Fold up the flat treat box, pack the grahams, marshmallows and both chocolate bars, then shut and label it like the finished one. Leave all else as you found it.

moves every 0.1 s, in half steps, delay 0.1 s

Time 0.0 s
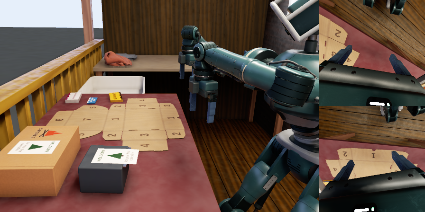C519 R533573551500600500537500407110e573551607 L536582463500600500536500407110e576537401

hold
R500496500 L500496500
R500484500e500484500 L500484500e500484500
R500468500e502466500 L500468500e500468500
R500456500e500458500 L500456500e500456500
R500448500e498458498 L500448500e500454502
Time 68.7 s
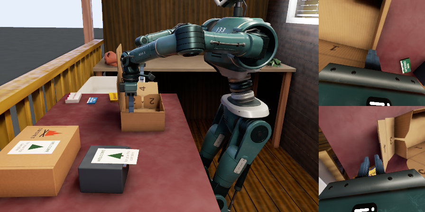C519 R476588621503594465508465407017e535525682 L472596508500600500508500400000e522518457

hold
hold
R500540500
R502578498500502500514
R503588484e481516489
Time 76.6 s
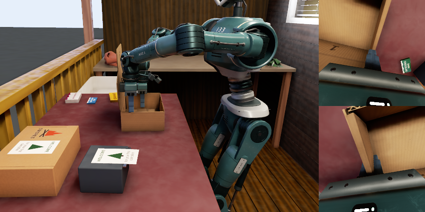C519 R480613577501600500507500400011e500529643 L472596508499600500508500400000e522518457

R498528494
R498528494
R500524494
hold
hold
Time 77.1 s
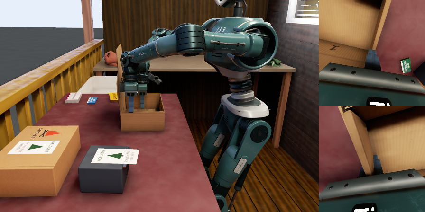C519 R479615577500600500507500400011e500530643 L472596508499600500508501400000e522518457

hold
R500514494498500498511
R500502494498500498517
R500466494
R498420500500500500506e503456516
R498396502e507440516
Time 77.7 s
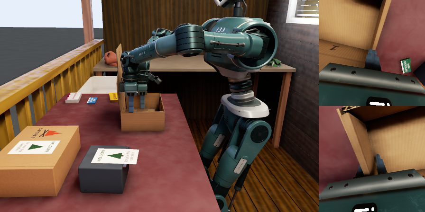C519 R480612576501600499507499400028e500529644 L472596508500600501508501400000e522518457

R498400500500500500474
R498432500
R498468498
R498498498
R496514498
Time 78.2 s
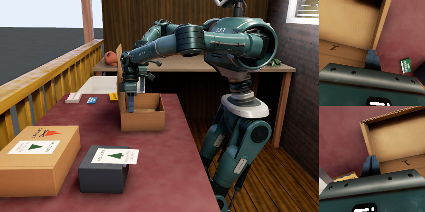C519 R480592577500600499507499400000e502518647 L472596508500600501508501400000e522518457

R498522500
R498526500
R498524498
R498526498
R498530500
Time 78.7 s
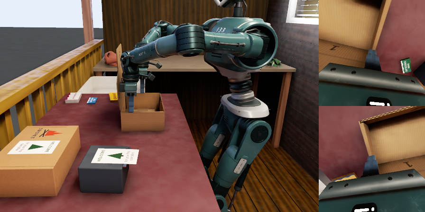C519 R480595577500600499507499400000e502520646 L472596508499600501508501400000e522518457

R498534500
R498536500
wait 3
R496538500
hold
R496540500
hold
hold
R498538500
R498536500
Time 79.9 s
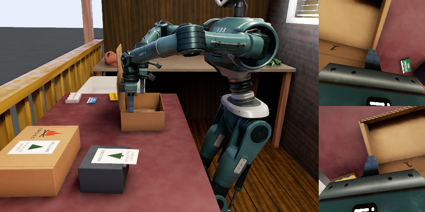C519 R480595577500600499507499400000e502520646 L472596508499600501508501400000e522518457

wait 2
R496518500
R498504500500500500524
R498500500
R498500498500500500525
R496502498
R496506498
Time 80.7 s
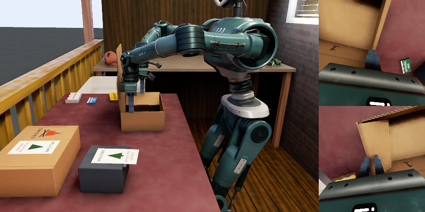C519 R480594577501600499507499400020e502520647 L472596508500600501508501400000e522518457

R498514498
R498522498
hold
R498520500
hold
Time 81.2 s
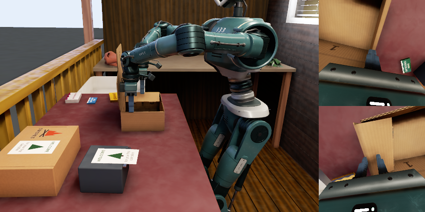C519 R480595577500600500507500400026e502521646 L472596508499600501508501400000e522518457

hold
hold
R498504500e500492498
R498488502498500500525e502488502
R497458510498500500500e511478519
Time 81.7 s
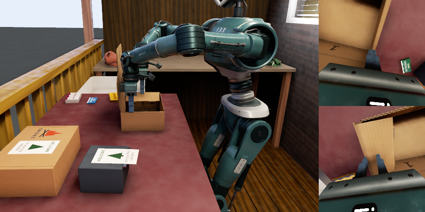C519 R480595577500600500507500400026e502520646 L472596508499600501508501400000e522518457

R497436520500500500534
R495442520
R497462514
R497482508
hold
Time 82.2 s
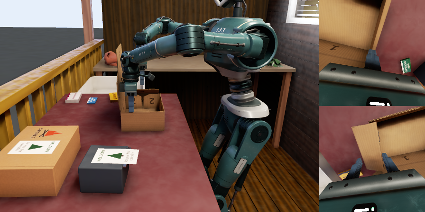C519 R479582581500600500507500400062e505514651 L472596508500600501508501400000e522518457

hold
hold
R498504498496500498504
R498506498490500499515
R498508498482500499500
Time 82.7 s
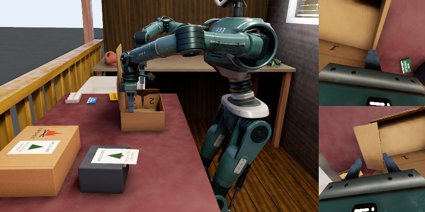C519 R479582581501600497507497400068e505514652 L472596508500600501508501400000e522518457

R498508498476500498519
R498510498468500496500
R498512496464500497521
R498516498464500497500
R496522498466500498510
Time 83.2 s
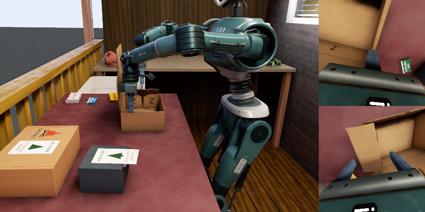C519 R479584581503596471507471405104e511521662 L472596508500600501508501400000e522518457

R496548498476500500500e520530523
R496572498486500499500e509530509
R498574498e498530496
R498558498e496520494
R499524488500500500500
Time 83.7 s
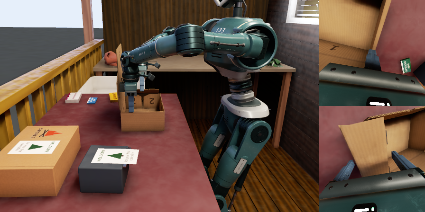C519 R479598581504590456507456411110e516529667 L472596508500600501508501400000e522518457

R501496480
R500484478
R499486480
R499488480
R498490478
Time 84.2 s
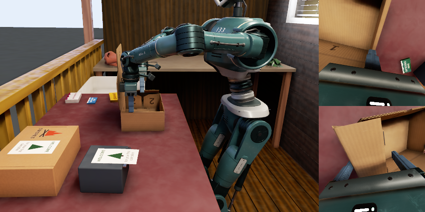C519 R480597576504590456507456411110e513529664 L472596508500600501508501400000e522518457

R498490478
R498492478
R500494476
R500496476
R500496476
